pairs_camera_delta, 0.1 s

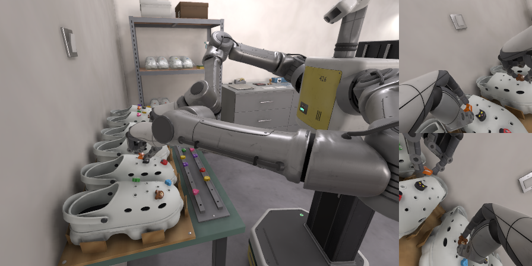R -161 4 749, -35 70 62, -93 -19 -31, 7, tips 16 33 134, 17 65 135, 7 48 68, -11 46 60. L -169 58 579, -34 68 65, 88 48 -5, 8, tips 16 -33 134, 17 -67 135, 7 -49 68, -11 -47 60. Camera 430, -1 -92 -39

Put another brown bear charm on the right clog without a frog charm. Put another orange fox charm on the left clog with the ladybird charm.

R: position x=-5 y=+7 z=-4 rotation rx=+0.2 ry=-0.4 rz=+0.7 grip=-7 thumb thumb_x=+1 thumb_y=+11 thumb_z=-3 index index_x=+2 index_y=-11 index_z=-4 middle middle_x=+0 middle_y=-1 middle_z=+0 ring ring_x=+0 ring_y=-1 ring_z=+0 | L: position x=-9 y=+8 z=-1 rotation rx=+0.6 ry=-0.4 rz=+0.6 grip=-8 thumb thumb_x=+1 thumb_y=-11 thumb_z=-3 index index_x=+1 index_y=+9 index_z=-3 middle middle_x=+0 middle_y=+0 middle_z=+0 ring ring_x=+0 ring_y=+1 ring_z=+0
